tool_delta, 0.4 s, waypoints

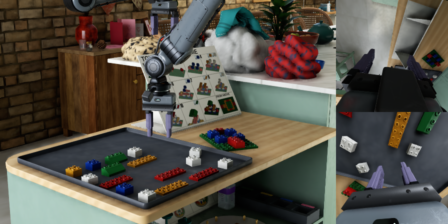R -28 466 1659, 0 100 0, -98 0 19, 48. L -15 214 2214, 0 100 0, 74 0 -68, 94. Base. Camera 540, 0 24 97, 100 0 0

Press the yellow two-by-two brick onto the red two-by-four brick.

R611592502499500527500 L500500500 B500500500
